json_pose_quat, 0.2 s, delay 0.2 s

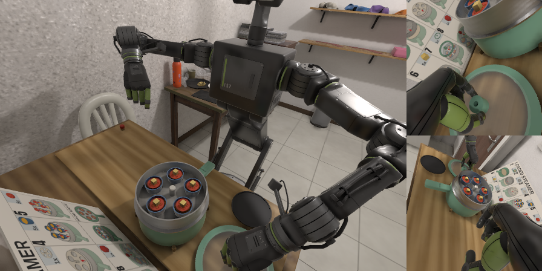R 414 -190 1067, 0 0 -100, 50 87 0, 27, tips 16 18 107, 16 76 108, 6 43 74, -10 40 66, -21 39 59. L 550 288 872, 1 0 -100, -71 71 -1, 15, tips 15 -26 124, 16 -68 125, 6 -45 63, -10 -41 57, -22 -42 52. Base. Camera 772 302 1378, -67 -45 -59, -60 80 8
{"right": {"position": [0.414, -0.190, 1.067], "rotation": [0.001, -0.257, -0.967, -0.001], "gripper": 0.027, "thumb": [0.016, 0.018, 0.107], "index": [0.016, 0.076, 0.108], "middle": [0.006, 0.043, 0.074], "ring": [-0.010, 0.040, 0.066], "little": [-0.021, 0.039, 0.059]}, "left": {"position": [0.550, 0.288, 0.872], "rotation": [0.006, -0.383, 0.924, -0.004], "gripper": 0.015, "thumb": [0.015, -0.026, 0.124], "index": [0.016, -0.068, 0.125], "middle": [0.006, -0.045, 0.063], "ring": [-0.010, -0.041, 0.057], "little": [-0.022, -0.042, 0.052]}, "base": [0.000, 0.000, 0.000]}

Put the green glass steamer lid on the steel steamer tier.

{"right": {"thumb": [0.017, 0.018, 0.107], "index": [0.016, 0.076, 0.107], "middle": [0.006, 0.043, 0.073], "ring": [-0.010, 0.040, 0.065], "little": [-0.021, 0.040, 0.060]}, "left": {"position": [0.550, 0.288, 0.913], "gripper": 0.001, "thumb": [0.016, -0.034, 0.122], "index": [0.017, -0.059, 0.123], "ring": [-0.010, -0.043, 0.056]}}
